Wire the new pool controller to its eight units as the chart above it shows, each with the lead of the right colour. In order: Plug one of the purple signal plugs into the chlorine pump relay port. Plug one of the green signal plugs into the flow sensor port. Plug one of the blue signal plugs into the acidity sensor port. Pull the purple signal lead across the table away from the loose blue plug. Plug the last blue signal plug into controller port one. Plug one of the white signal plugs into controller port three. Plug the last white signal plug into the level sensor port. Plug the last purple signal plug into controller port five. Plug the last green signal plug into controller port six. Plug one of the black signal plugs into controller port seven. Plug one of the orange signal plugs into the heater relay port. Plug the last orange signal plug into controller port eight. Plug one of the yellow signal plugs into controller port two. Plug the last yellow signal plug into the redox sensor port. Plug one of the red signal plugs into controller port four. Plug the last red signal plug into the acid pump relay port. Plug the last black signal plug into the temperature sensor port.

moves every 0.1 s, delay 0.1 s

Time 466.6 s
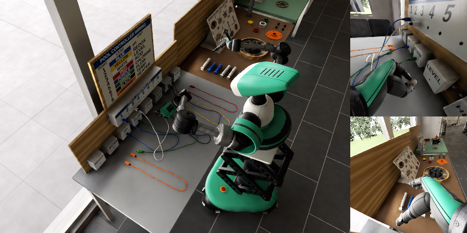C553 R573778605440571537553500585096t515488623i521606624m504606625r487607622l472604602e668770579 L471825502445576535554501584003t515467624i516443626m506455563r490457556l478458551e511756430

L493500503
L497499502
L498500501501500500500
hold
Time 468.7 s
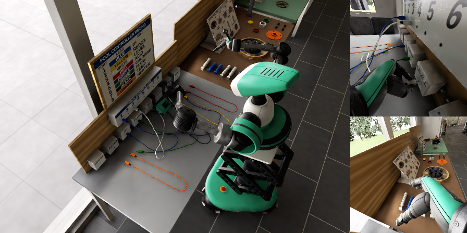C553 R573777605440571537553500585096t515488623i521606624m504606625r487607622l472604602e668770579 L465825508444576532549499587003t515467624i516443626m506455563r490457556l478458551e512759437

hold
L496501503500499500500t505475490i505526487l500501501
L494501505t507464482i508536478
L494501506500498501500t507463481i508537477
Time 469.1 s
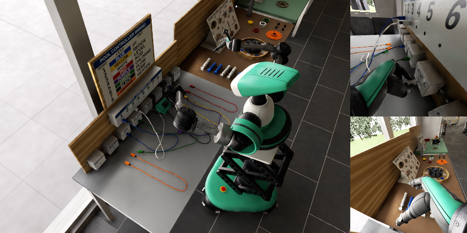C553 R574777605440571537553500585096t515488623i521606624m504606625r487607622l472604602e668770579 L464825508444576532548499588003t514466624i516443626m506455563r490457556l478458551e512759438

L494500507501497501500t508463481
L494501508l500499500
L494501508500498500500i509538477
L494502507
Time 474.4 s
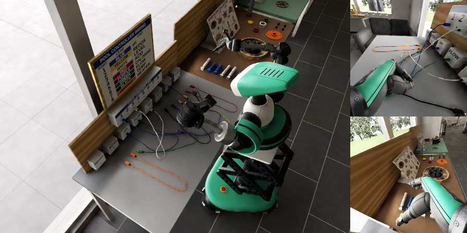C553 R573778605440571537553500585096t515488623i521606624m504606625r487607622l472604602e668770579 L511823481439575525537499593000t515460625i517447626m506457574r490460566l478461560e517742432

L518510489500497500500t501486495i502512495l501499497
L509511494t500496499i499500500m500500497r500500497
L503509498t501494498i500503499m500500497r500499498l500499498
L500505500r500499498
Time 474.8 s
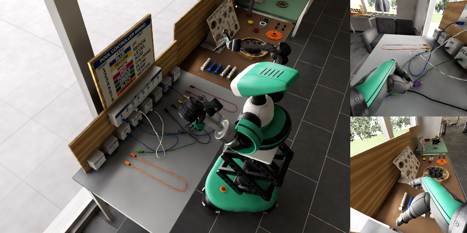C553 R573778605440571537553500585096t515488623i521606624m504606625r487607622l472604602e668771579 L519827476438575522533499594000t514459624i518449626m506457571r490460563l479460557e519741437

Li501505498m500499498
Lt501495498l500500499
hold
L500501500i501504499
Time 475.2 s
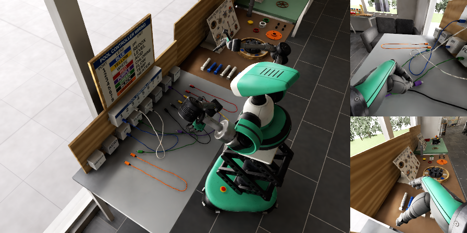C553 R573777605440571537553500585096t515488623i521606624m504606625r487607622l472604602e668771579 L519828476438575522533499595000t514459624i517448626m506456569r490459561l479460555e519742438

L496503500t501501499i500499500m500500501r500500501l500500501
L492505500t500510500i499491501m500501504r500500502l501501502
L490506500500500499500t500515500i498483501m500500505r500499503l500501504
L490506500i498486500m500500505r500500503l501501503
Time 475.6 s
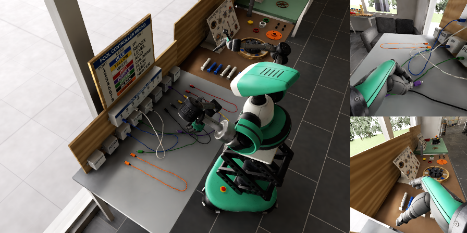C553 R573778605440571537553500585096t515488623i521606624m504606625r487607622l472604602e668771579 L517829476438575522533499595000t515461624i517446626m506456570r490459562l479460556e519743438

L490506500l500500502
L490506500501501500500l500500501
L491507501r500501501
L493508501
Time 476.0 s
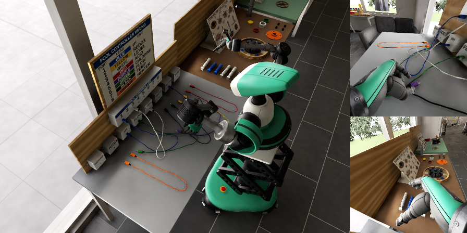C553 R573778605440571537553500585096t515488623i521606624m504606625r487607622l472604602e668771579 L512832476439576523533498594014t515473624i515432626m507456575r490459565l479461559e518744436

L495510500
L497511500
L499511500t500499501
L500510500
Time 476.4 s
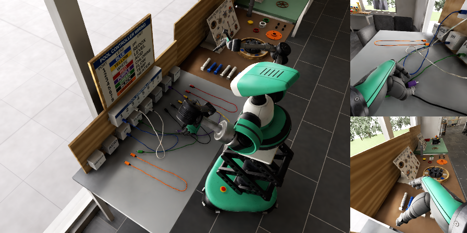C553 R573778605440571537553500585096t515488623i521606624m504606625r487607622l472604602e668771579 L510837476439576523533498594015t515474624i515432626m507456575r490460566l478461559e517747437

hold
hold
L500499500
hold
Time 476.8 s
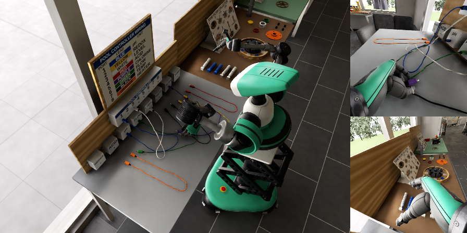C553 R573778605440571537553500585096t515488623i521606624m504606625r487607622l472604602e668771579 L510839476439576523534498594014t515473625i515432626m507456575r490460566l478461559e516748438

L500500500t501496500i500503500
Lt500494500i500506500
Lt500494500
Lt500494500i500506500
Lt500494500i500506500
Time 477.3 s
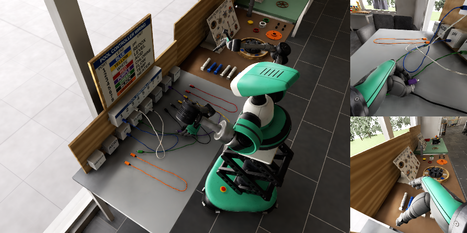C553 R573778605440571537553500585096t515488623i521606624m504606625r487607622l472604602e668771579 L510839476439576523533498594006t515467625i515437626m507456575r490460566l478461559e516748438

Lt500494500i501506500
Lt500496498i501505498m500500499
Lt501490496i502510496m500500497r500499498l501500498
Lt502484494i503516494r500500497
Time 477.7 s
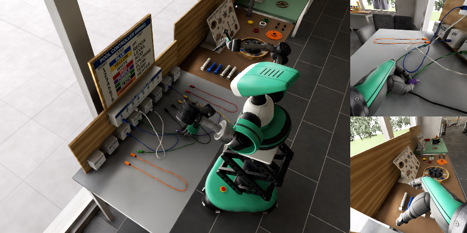C553 R573778605440571537553500585096t515488623i521606624m504606625r487607622l472604602e668771579 L510839476439576523533498594002t515465625i516440626m507456574r490460566l478461559e516748438

Lt502483494i503516494m500500497l501500497
Li503517494m500500497r500500497
Li502517494m500500497r500500497l501500497
Lm500500497
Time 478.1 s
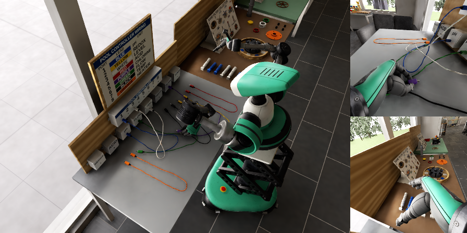C553 R573778605440571537553500585096t515488623i521606624m504606625r487607622l472604602e668771579 L510839476439576523533498594001t515464624i517441626m507456570r491460562l479461556e516748438

Lm500500497r500500497l500500498
Lm500500497l500500498
hold
Lm500500497r499499498l500499498
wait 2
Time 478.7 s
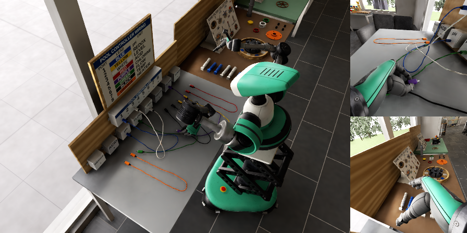C553 R573778605440571537553500585096t515488623i521606624m504606625r487607622l472604602e668771579 L510839476439576523534498594001t515464624i517441626m507456565r490460558l479460552e516748438

L500491500t503484495m500499498r500499499l500499499
L500481500
L500476500
L500476500t503484494i502516494r500499499l500499499
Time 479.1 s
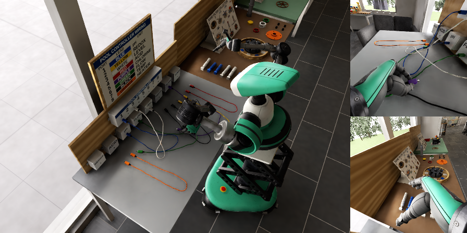C553 R573778605440571537553500585096t515488623i521606624m504606625r487607622l472604602e668771579 L510834476439576523534498594002t515464625i517441626m507455563r490459557l478459551e517746436

L500480500
L500487500
L500494500
hold
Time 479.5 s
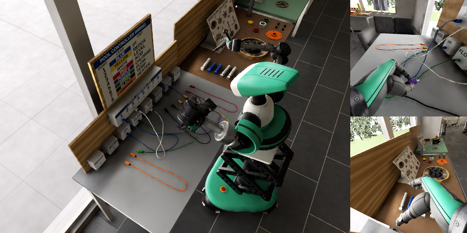C553 R573778605440571537553500585096t515488623i521606624m504606625r487607622l472604602e668771579 L510827476439576523534498594002t515464624i516441626m507455563r490458556l478458551e518742432

L500499500
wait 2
L500490500
L500478499
L500464499
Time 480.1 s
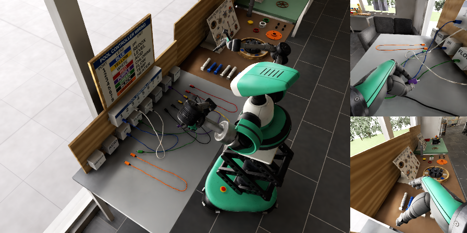C553 R573778605440571537553500585096t515488623i521606624m504606625r487607622l472604602e668771579 L510825477439576523534498594002t515464624i516441626m507455563r490458556l478458551e518741431

L498454500e511478476
L490451504500501500500e512479474
L480455509500503500500e510485476
L468465515500504500500e505493483
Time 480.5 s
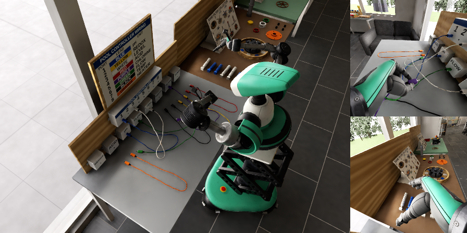C553 R573777605440571537553500585096t515488623i521606624m504606625r487607622l472604602e668770579 L508807477439576524534498594002t516464624i516441626m507455563r490458556l478458551e522732421

L459474519500505500500e501499490
L454480521500506500500e499502496
L453483522500506501500e498502500
L455486522501506501500
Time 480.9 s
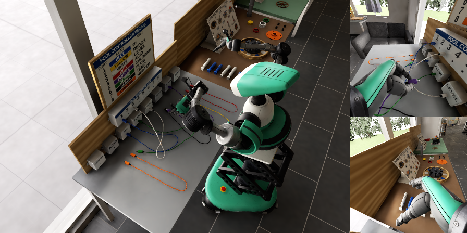C553 R573778605440571537553500585096t515488623i521606624m504606625r487607622l472604602e668771579 L492795484441576528541498591002t516464624i516441626m507455563r490458556l478458551e523731416

L457490522501505501500
L462495521
L467498520
L475501517
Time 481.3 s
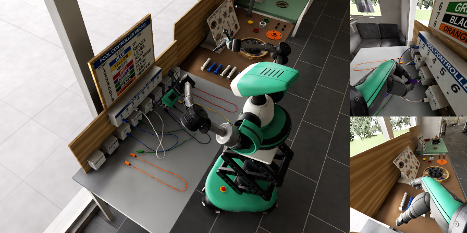C553 R573778605440571537553500585096t515488623i521606624m504606625r487607622l472604602e668770579 L474790493443576531546498589002t516464624i516441626m507455563r490458556l478458551e522733420

L482501513
L489501508
L494501504
L497500502
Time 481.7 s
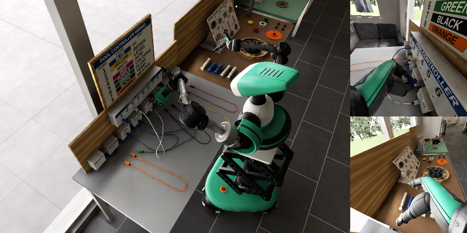C553 R573778605440571537553500585096t515488623i521606624m504606625r487607622l472604602e668770579 L466790499443576531546498589002t516464624i516441626m507455563r490458556l478458551e520736425

L498500501
hold
hold
hold
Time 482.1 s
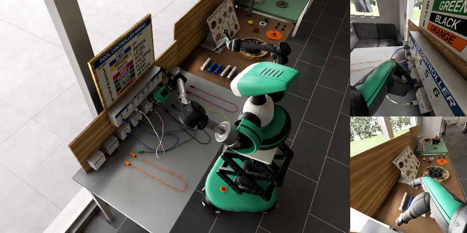C553 R573778605440571537553500585096t515488623i521606624m504606625r487607622l472604602e668770579 L464790499442575532547498588002t516464624i516441626m507455563r490458556l478458551e520736426

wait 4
L498498501499501500500
L496497503499502500500
L496498503
L496499503500502499500t504484495r500499500
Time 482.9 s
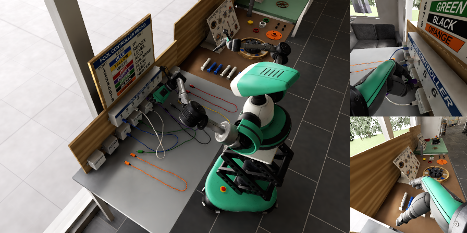C553 R573778605440571537553500585096t515488623i521606624m504606625r487607622l472604602e668770579 L463789500443576532548499588002t516464624i516441626m507455563r490458556l478458551e520736426

L496499502
L497499502
L497500502
L497500503
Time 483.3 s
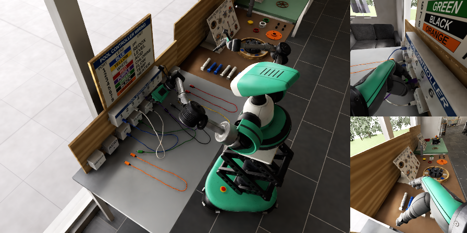C553 R573778605440571537553500585096t515488623i521606624m504606625r487607622l472604602e668770579 L462789501444576533549499587002t518464625i516441626m507455563r490457556l478458551e520737427

L496500503500499501500
L496499503t501484495
L496500502500499500500
hold
